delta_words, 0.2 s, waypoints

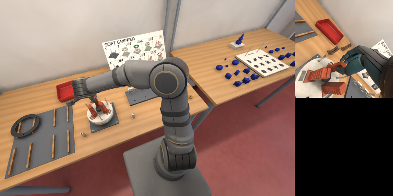R -280 518 381, 2 100 1, -41 -1 91, 18, tips 12 23 105, 17 54 105, 3 53 105. Base. Camera 662, 0 80 59, 100 0 0

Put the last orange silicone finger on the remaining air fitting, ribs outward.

R up 30 open 5t500496500i500504500m500505500 B500501500
